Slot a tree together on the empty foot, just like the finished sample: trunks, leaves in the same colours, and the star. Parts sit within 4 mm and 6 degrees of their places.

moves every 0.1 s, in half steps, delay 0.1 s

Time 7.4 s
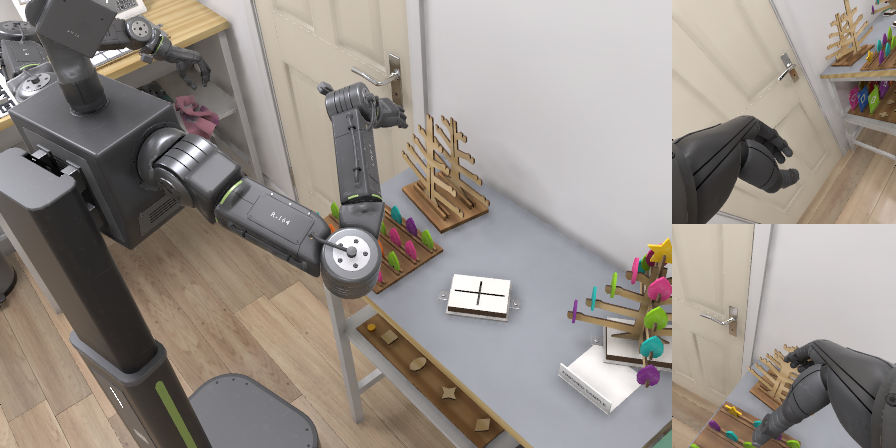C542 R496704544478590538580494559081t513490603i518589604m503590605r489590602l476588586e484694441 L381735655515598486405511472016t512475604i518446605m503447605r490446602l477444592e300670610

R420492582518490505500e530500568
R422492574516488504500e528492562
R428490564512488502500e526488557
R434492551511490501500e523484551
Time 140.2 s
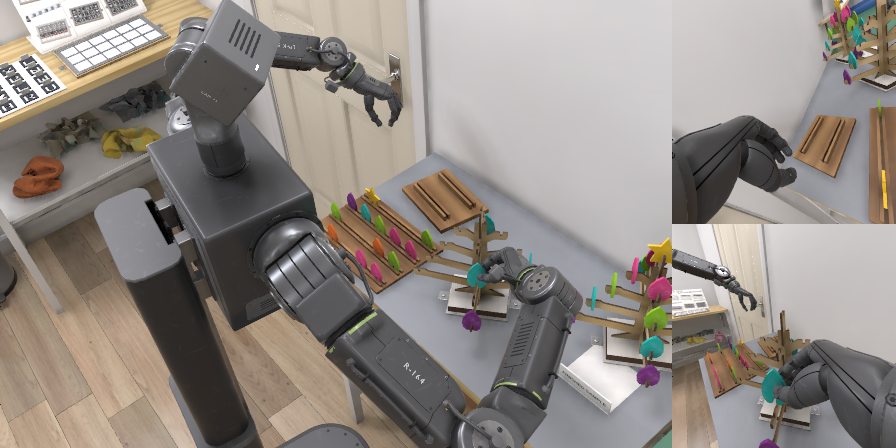C542 R540736465438571533538491592000t512535603i518548606m502547606r490561602l477563592e522705365 L502735590509598481401511510014t510472604i518445605m503446605r490439602l477437592e410668580

R492530498
hold
hold
hold
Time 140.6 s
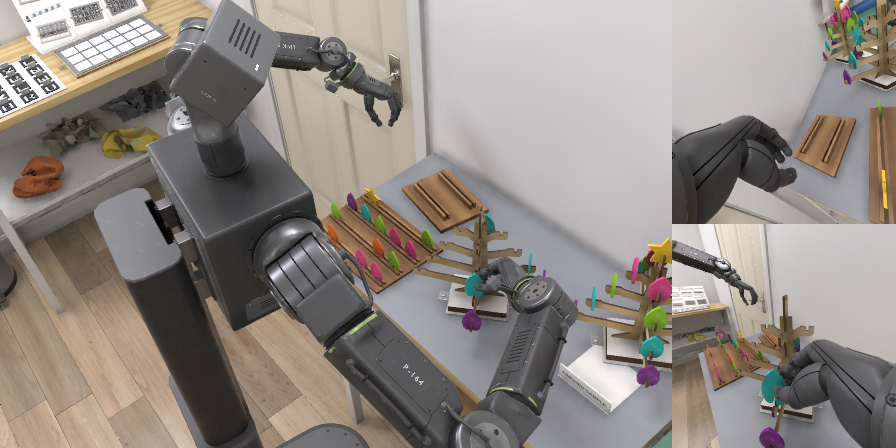C542 R539741465438571532538492592000t512535603i518548606m502547606r490561602l477563592e521708366 L502735590509598481401511510014t510472604i518445605m503446605r490439602l477437592e410668580

R498500499
hold
R498500499503500499500
R497500496514500496500
R497500494524500493500
R497500494524500493500
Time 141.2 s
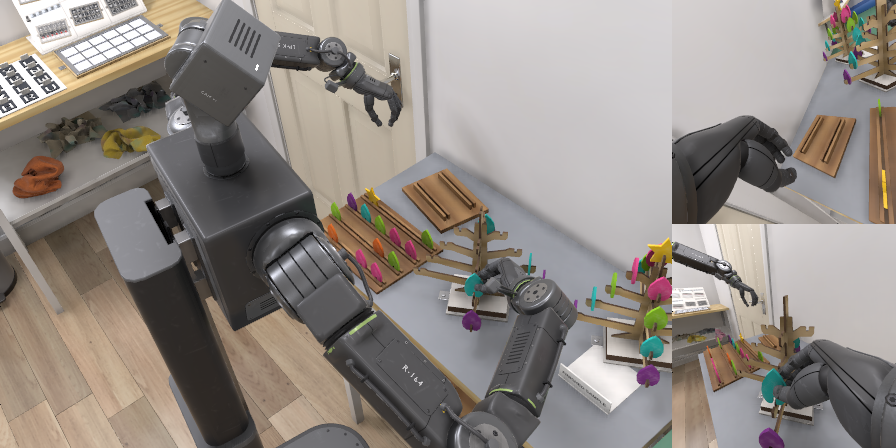C542 R539741465438571534537488592000t512535603i518548606m502547606r490561602l477563592e521708365 L502735591509598481401511510014t510472604i518445605m503446605r490439602l477437592e410668580

R498500495
R497504496
R499510497
R498516499
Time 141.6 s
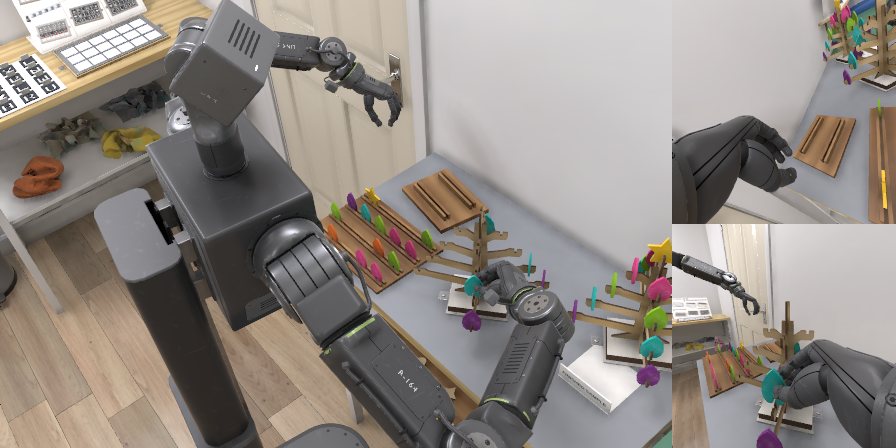C542 R539741465440569540537479591000t512535603i518548606m502547606r490561602l477563592e518710364 L502735590509598481401511510014t510472604i518445605m503446605r490439602l477437592e410668580

R498520499
R498522499
R499522497
R499518497
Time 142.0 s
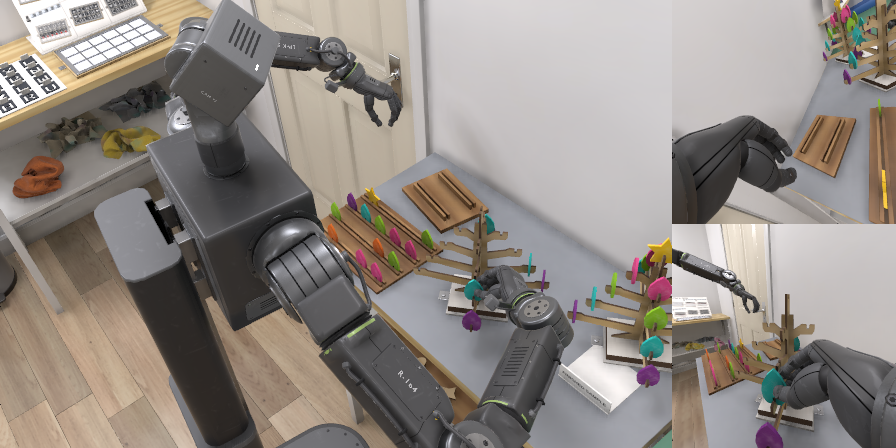C542 R539745465440569541537479590000t512535603i518548606m502547606r490561602l477563592e517712365 L502735590509598481401511510014t510472604i518445605m503446605r490439602l477437592e410668580

R499514497
R498510499
hold
hold
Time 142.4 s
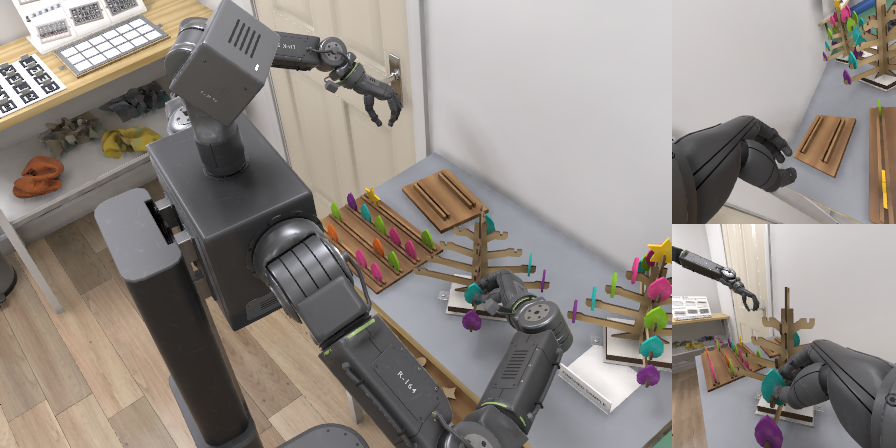C542 R539747465440569541537479591000t512535603i518548606m502547606r490561602l477563592e516713365 L502735590509598481401511510014t510472604i518445605m503446605r490439602l477437592e410668580

hold
hold
Rt498487501i500506500m500507499
Rt498485500
Rt499486500i500506500
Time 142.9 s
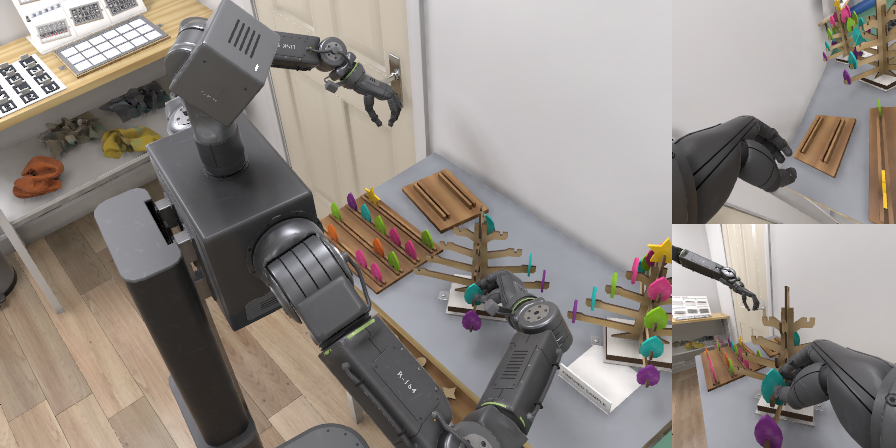C542 R539747465440569540537479591001t512534603i518549606m502548605r490561602l477563592e516713365 L502735590509598481401511510014t510472604i518445605m503446605r490439602l477437592e410668580

Rt499493500i500504500m500505500
Rt500502501i500501500m501502501
Rt500505501
Rt500506501m501499501
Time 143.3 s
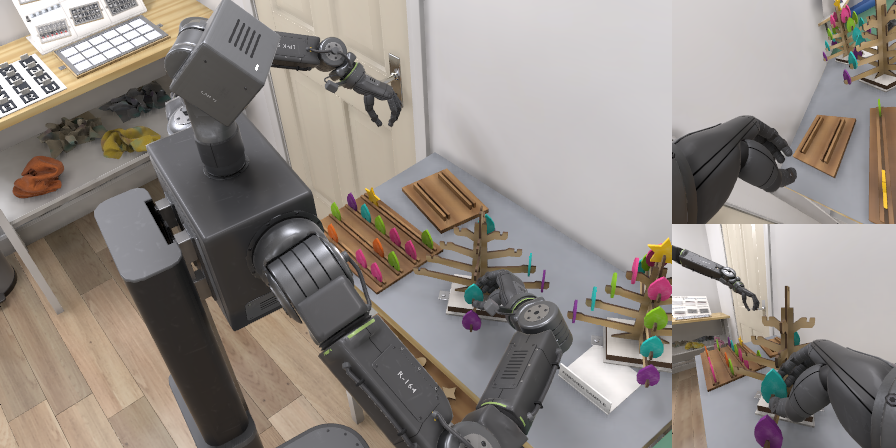C542 R539747465440569540537479591021t510522604i518555606m502555605r490561602l477563592e516713366 L502735590508598481401511510014t510472604i518445605m503446605r490439602l477437592e410668580

Rt500504500
Rm500499500
hold
hold
R507484495
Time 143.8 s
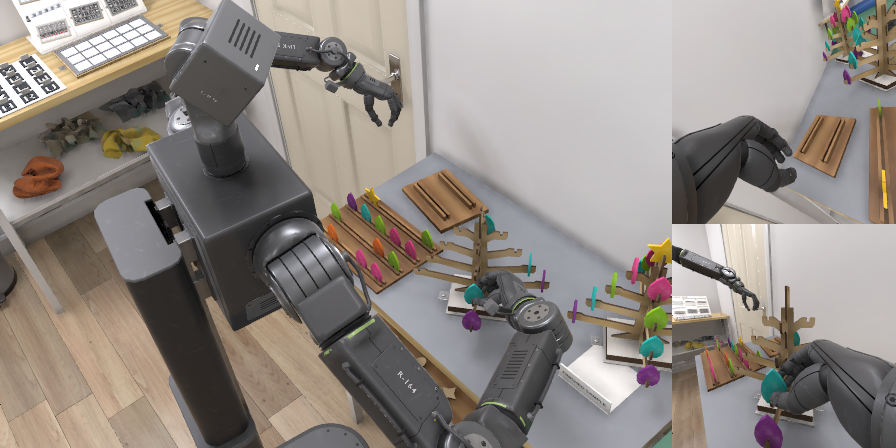C542 R539747465440569540537479591014t510528605i518554606m503554606r490561602l477563592e516713365 L502735590509598481401511510014t510472604i518445605m503446605r490439602l477437592e410668580

R516466491
R523440494
R525418504500502500500
R520398522499508502500
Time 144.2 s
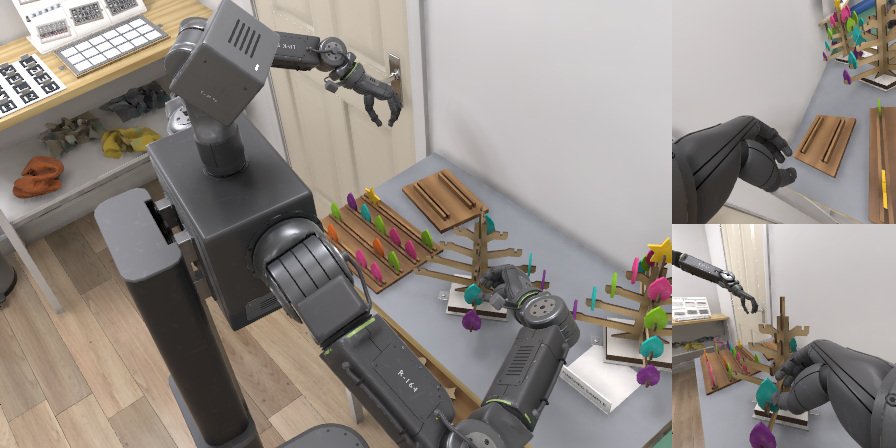C542 R541742464440569540537479591014t510528605i518554606m503554606r490561602l477563592e517711365 L502735590509598481401511510014t510472604i518445605m503446605r490439602l477437592e410668580

R513382536499512502500e539460507
R502374551498516504500
R495372561498518504500
R490374567498522504500
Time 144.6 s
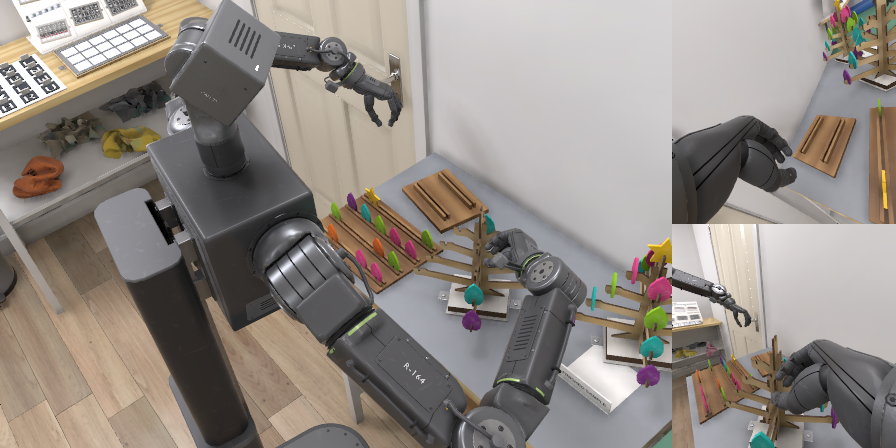C542 R544723471442569543543481588014t510528605i518554606m503554606r490561602l477563592e523705366 L502735590508598481401511510014t510472604i518445605m503446605r490439602l477437592e410668580

R487378572499524502500
R478386581499524502500
R468398590496524503500
R453428597496526503500
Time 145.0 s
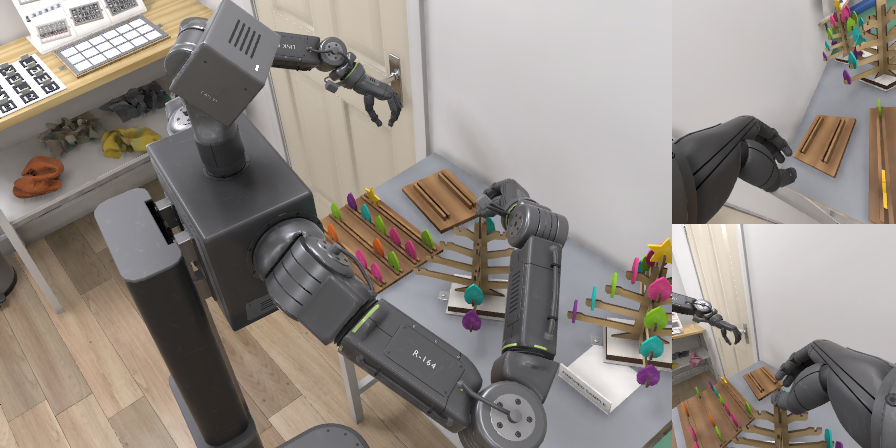C542 R542705483447570548553483583014t510528605i518554606m503554606r490561602l477563592e531701372 L502735590508598481401511510014t510472604i518445605m503446605r490439602l477437592e410668580

R439464603498528504500
R429514596498528504500
R424554584498528504500
R423586568499526502500
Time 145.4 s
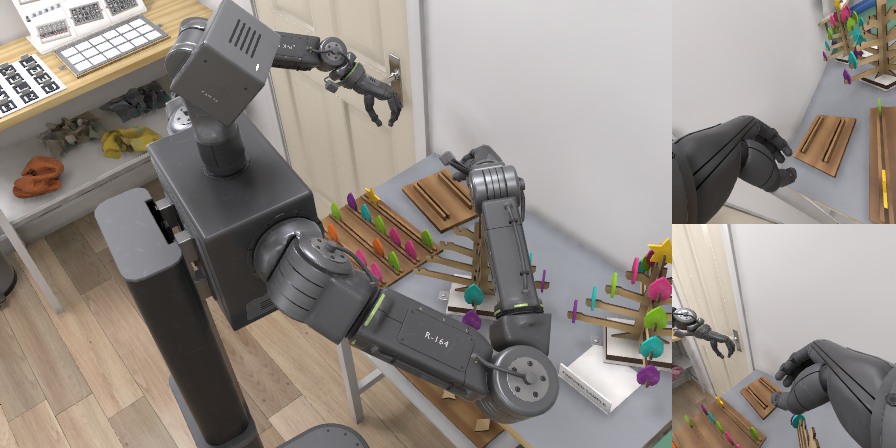C542 R531702501454570554566487574014t510528605i518554606m503554606r490561602l477563592e538705390 L502735591508598481401511510014t510472604i518445605m503446605r490439602l477437592e410668580

R426604554499526502500
R428614546498526504500
R430618542496526503500
R432620543496524503500
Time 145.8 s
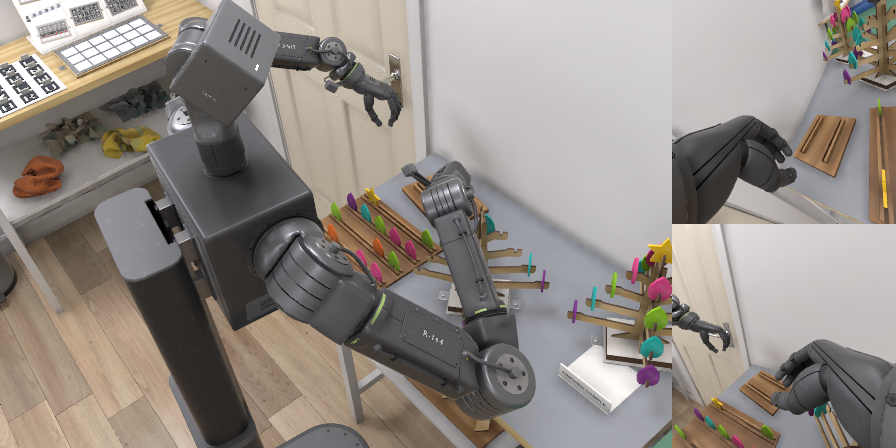C542 R521719510461570560576488564014t510528605i518554606m503554606r490561602l477563592e530720399 L502735591509598481401511510014t510472604i518445605m503446605r490439602l477437592e410668580

R433620546496524503500
R434618549496522503500
R434612551497520501500e410570550
R439602551497516501500
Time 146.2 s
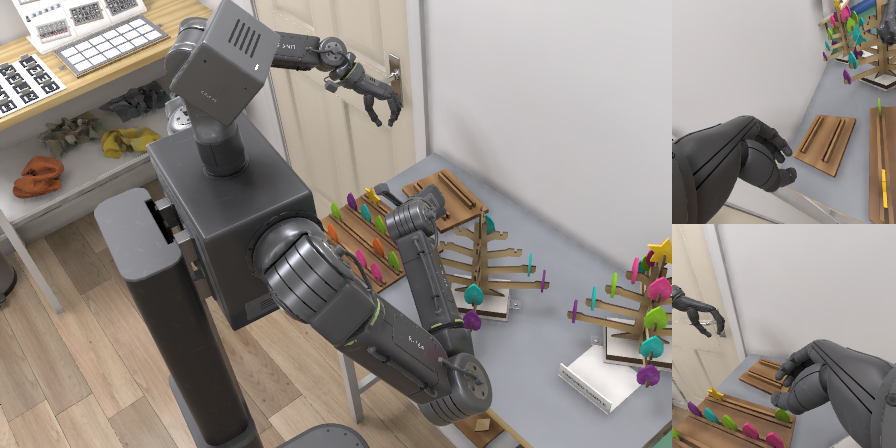C542 R512735517467571562583491555014t510528605i518554606m503554606r490561602l477563592e519731404 L502735591509598481401511510014t510472604i518445605m503446605r490439602l477437592e410668580

R443590551497514501500
R452576547
R459562544
R467546537
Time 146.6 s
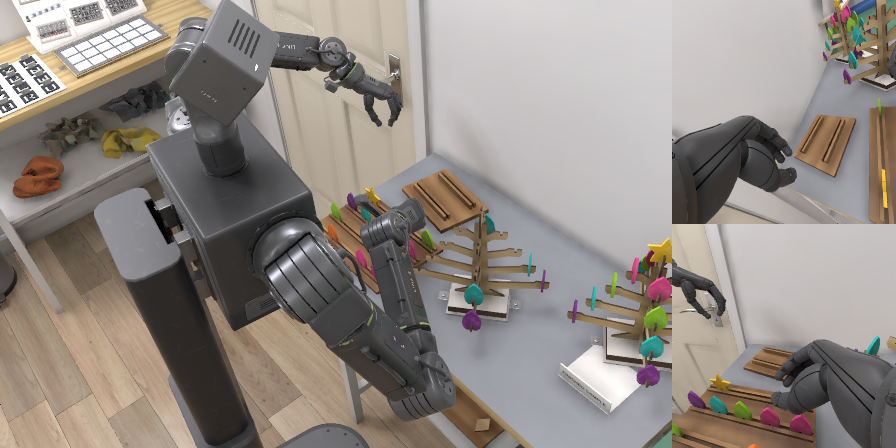C542 R504749526471571564587492549014t510528605i518554606m503554606r490561602l477563592e507739412 L502735591509598481401511510014t510472604i518445605m503446605r490439602l477437592e410668580

R475534530
R484520517
R492510507
hold
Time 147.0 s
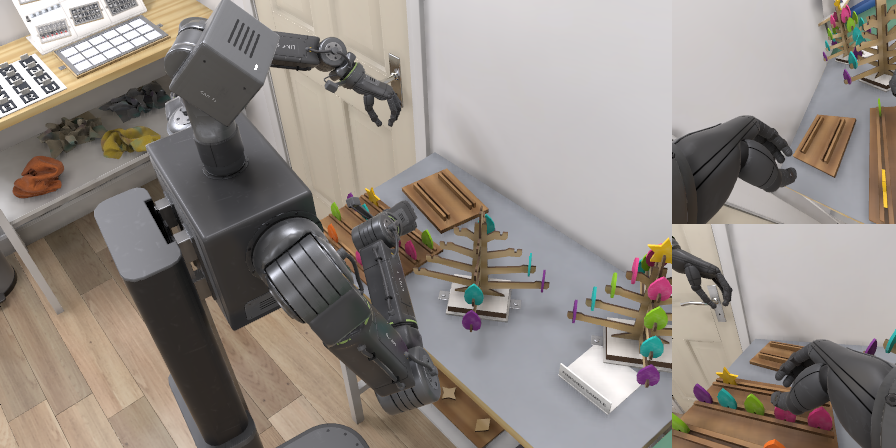C542 R500754531471571564587492549014t510528605i518554606m503554606r490561602l477563592e502741417 L502735591509598481401511510014t510472604i518445605m503446605r490439602l477437592e410668580

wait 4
R500498496
hold
hold
hold
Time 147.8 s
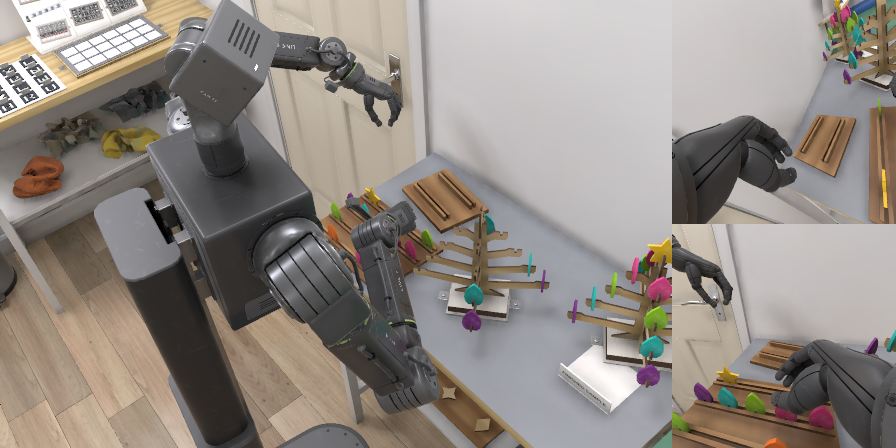C542 R500755531471571564587492549014t510528605i518554606m503554606r490561602l477563592e501741417 L502735591509598481401511510014t510472604i518445605m503446605r490439602l477437592e410668580

hold
R494512508500502500500
R488526519
R482544534e479504532
R479554539e476504537
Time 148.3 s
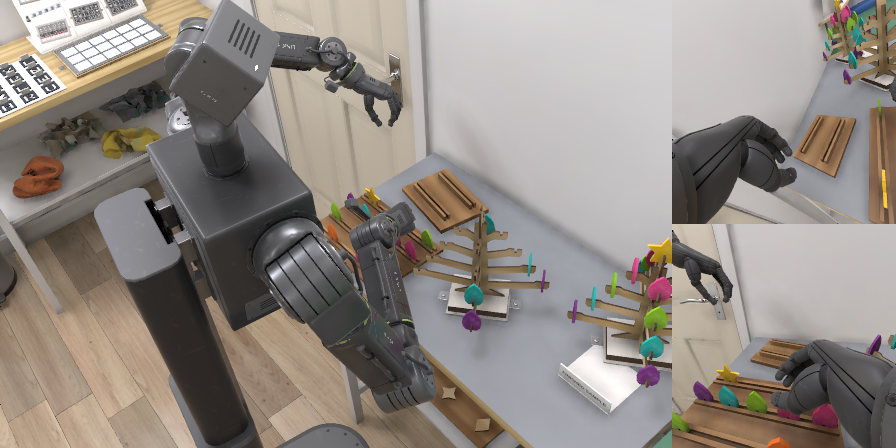C542 R499757532471572564587492548014t510528605i518554606m503554606r490561602l477563592e500742418 L502735591509598481401511510014t510472604i518445605m503446605r490439602l477437592e410668580

R480556537e475504534
R484554530e475504530
R489546521e479502523
R493536512e485502515
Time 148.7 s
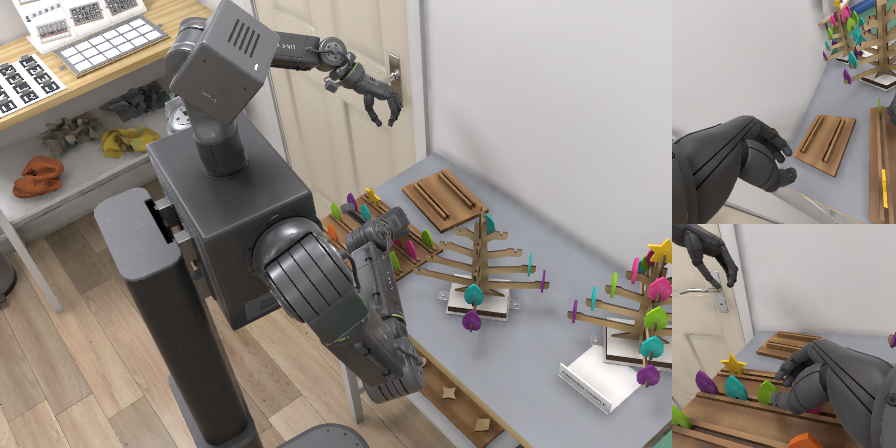C542 R496766539471571564587492548014t510528605i518554606m503554606r490561602l477563592e496742423 L502735591509598481401511510014t510472604i518445605m503446605r490439602l477437592e410668580

R495522504e490500511
Re495500504
hold
hold
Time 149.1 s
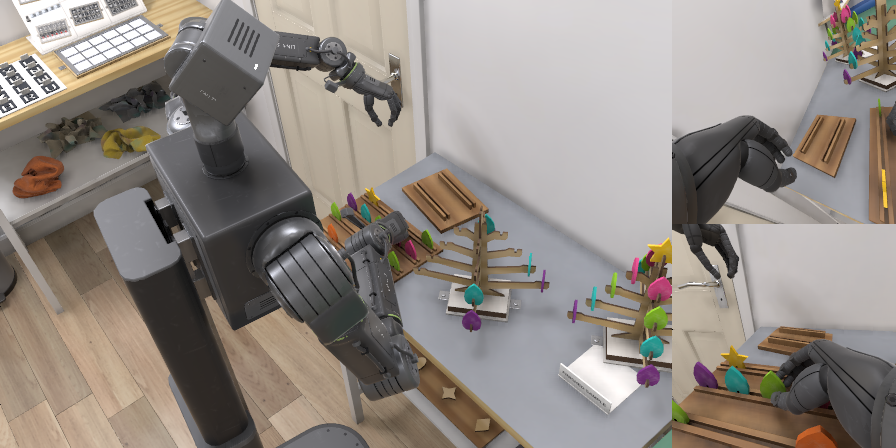C542 R495770540471571564587492548014t510528605i518554606m503554606r490561602l477563592e494743425 L502735591509598481401511510014t510472604i518445605m503446605r490439602l477437592e410668580

hold
Rt501507500i500495500m500495500
Rt501507499i500494500m500492500
Ri500494500
Ri499496499
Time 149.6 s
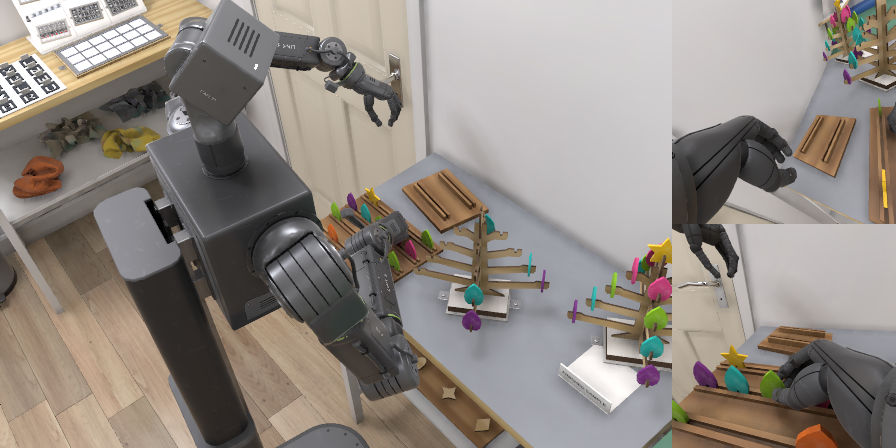C542 R495770540471571564587492548004t511533604i518550606m503549606r490561602l477563592e494743425 L502735591509598481401511510014t510472604i518445605m503446605r490439602l477437592e410668580

Rt500502499
Rt500504499m501497498
Rt501506499i500498500m501496498
Rt501508498i500497500m501496497
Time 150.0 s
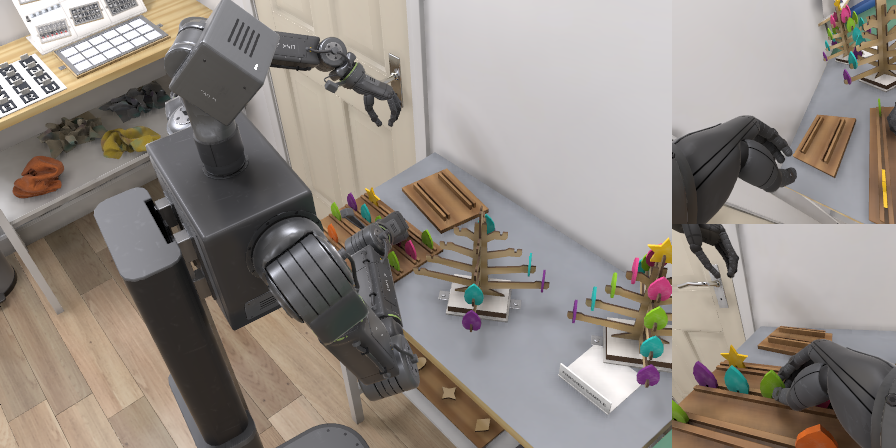C542 R495770540471571564587492548001t511534604i517548605m504547606r490561602l477563592e494743425 L502735591509598481401511510014t510472604i518445605m503446605r490439602l477437592e410668580

Rt502509497i501496500
Rt502510497i501495499m500495497
hold
hold
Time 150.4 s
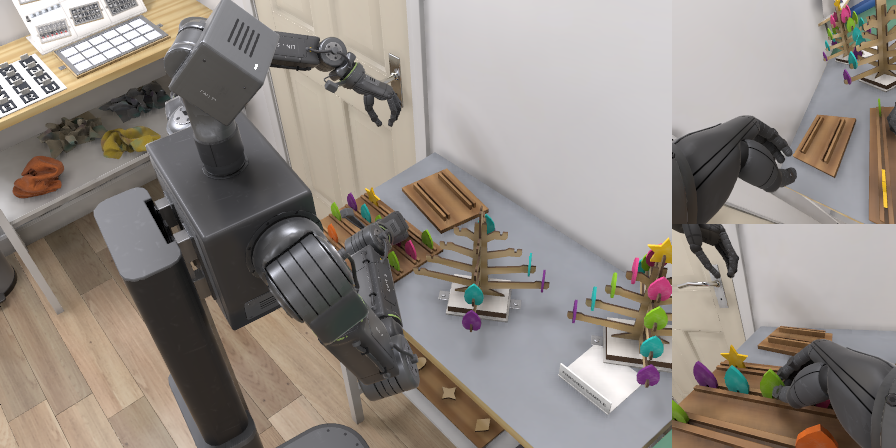C542 R495770540471571564587492548000t512535604i519547606m504548605r490561602l477563592e494743425 L502735591509598481401511510014t510472604i518445605m503446605r490439602l477437592e410668580

R499496497
R499492497
R499486497
R499484497
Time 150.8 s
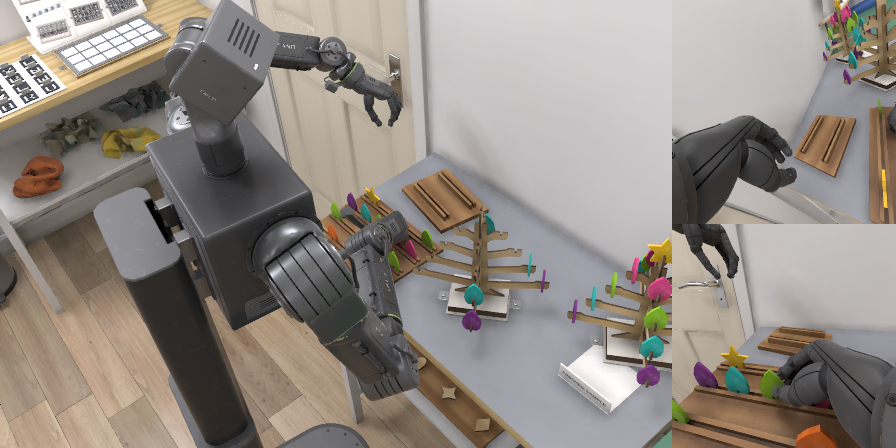C542 R495770540471572564587492548000t512535604i519547606m504548605r490561602l477563592e494743425 L502735591509598481401511510014t510472604i518445605m503446605r490439602l477437592e410668580

R502480496
R503474495
R507452488t499500499i498500499m499499500
R512428481500498500500i498503500m499498501e533490493
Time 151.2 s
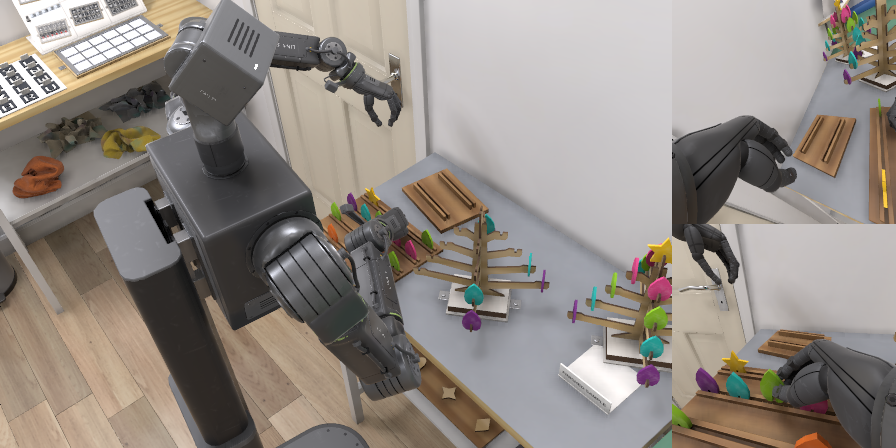C542 R496766540471572564587492548000t512535604i519548606m504548605r490561602l477563592e495742425 L502735591509598481401511510014t510472604i518445605m503446605r490439602l477437592e410668580

R520400470500494500500t499500498i497504500e555484486
R527382462500488500500i498501499m500497500e573474482
R532372452500484500500t500502498i499497499m500497499e584466479
R535368446500480500500t500504499i501496499m501497498e592458476
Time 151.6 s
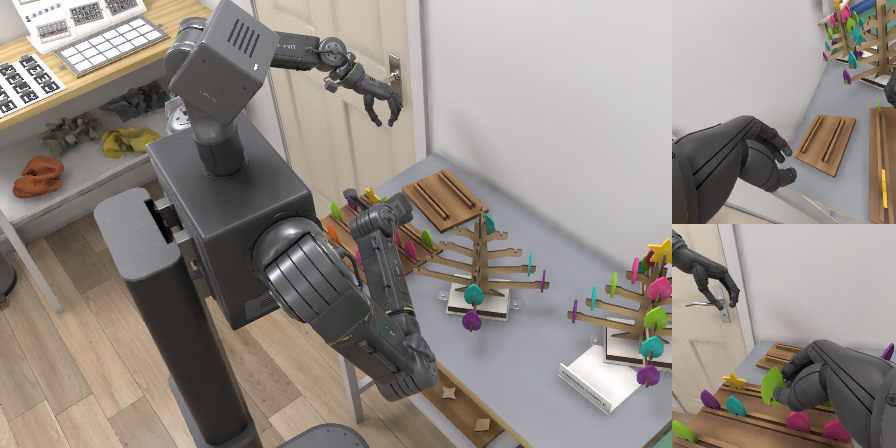C542 R499751535469572563586492551002t511534603i516550606m503546606r490561602l477563592e501740423 L502735591509598481401511510014t510472604i518445605m503446605r490439602l477437592e410668580

R538368441500478500500e595450474
R541368440500476500500e596442472
R543368437500474500500i501497500m500502500e595434471
R545370436500474500500i501495500e592426467
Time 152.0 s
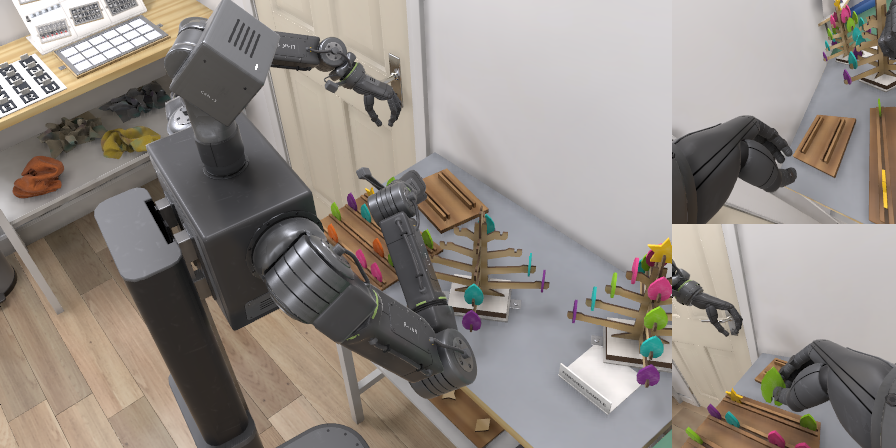C542 R505731527463572559579492560001t512534603i517549606m504546605r490561602l477563592e516733419 L502735591509598481401511510014t510472604i518445605m503446605r490439602l477437592e410668580

R547372432500472500500i501493499m499502499e589420461
R550376427500472500500i500492498e583416451
R556384419502472501500i500496498m500498498
R563392411502472501500i499502500m500495498
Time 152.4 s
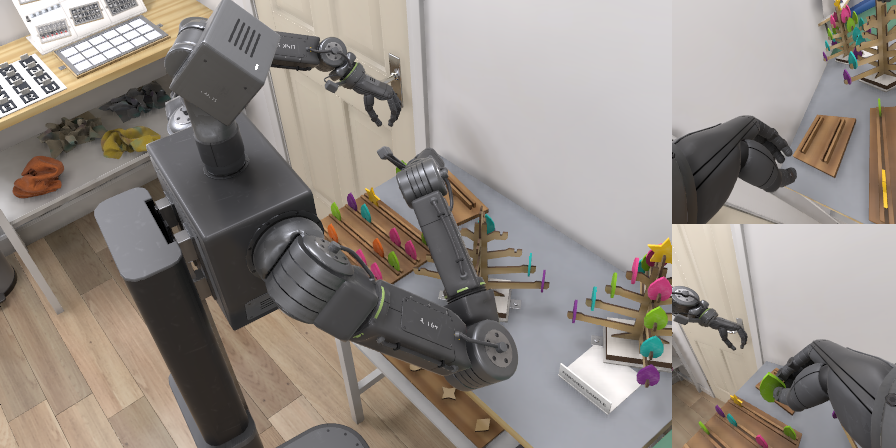C542 R514709514454572552569492572001t511534603i519545606m503550605r490561602l477563592e533718410 L502735591509598481401511510014t510472604i518445605m503446605r489439602l477437592e410668580

R568410400502472501500
R575430393500472500500
R580464386500474500500i499498499m501498502
R581496385502474501500i499498499m502498502
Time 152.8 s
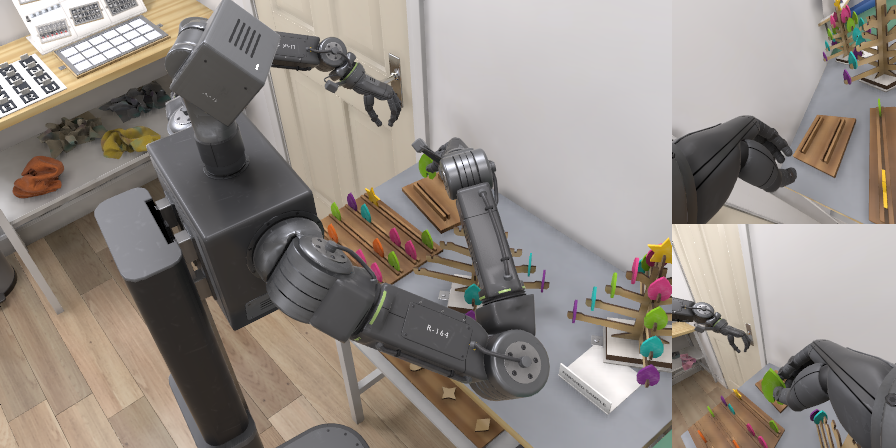C542 R524698501447572545559492581001t511534603i518549606m502547604r490561602l477563592e538709399 L502735591509598481401511510014t510472604i518445605m503446605r490439602l477437592e410668580

R580532386502476501500
R575558393502476501500i500498499m502497499
R565582403500478500500i501497498m500497497
R554596415500480500500i501495498m499499498
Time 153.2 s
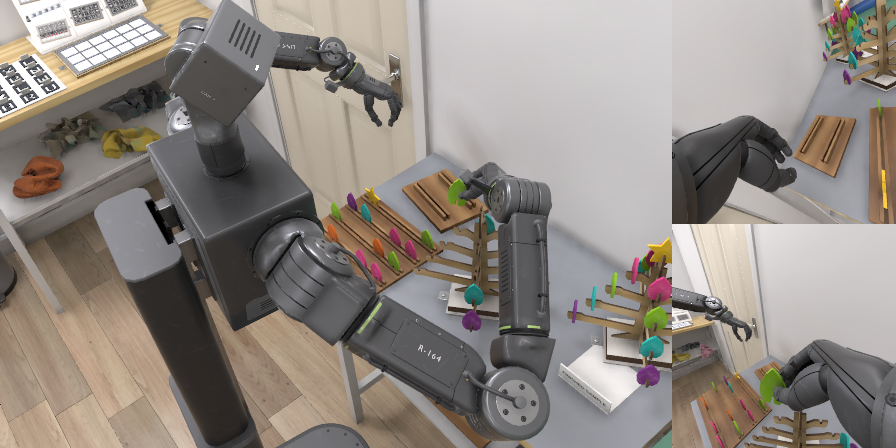C542 R536703483442571538547492588001t511534603i517548606m505547607r490561602l477563592e534705381 L502735590509598481401511510014t510472604i518445605m503446605r490439602l477437592e410668580

R537604434500484500500
R521602452500486500500
R507594470
R497582485
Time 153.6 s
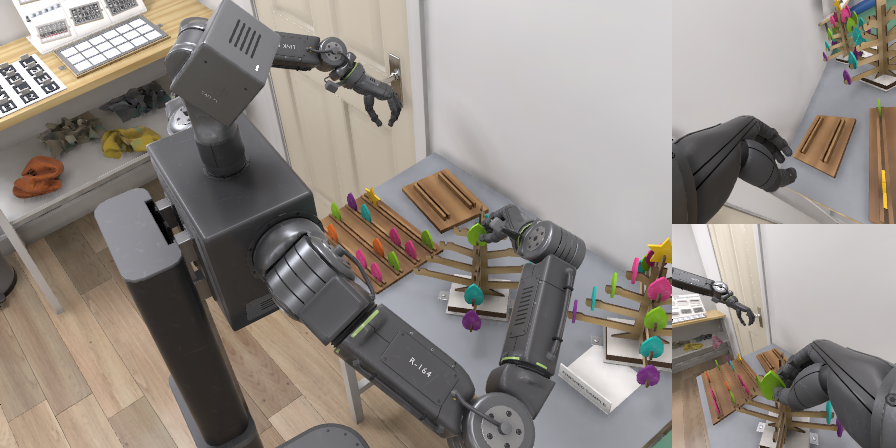C542 R542719473438571533539491592001t511534603i518547605m504548606r490561602l477563592e527707373 L502735590509598481401511510014t510472604i518445605m503446605r490439602l477437592e410668580

R492564494
R492548498
R494528499
R496514500
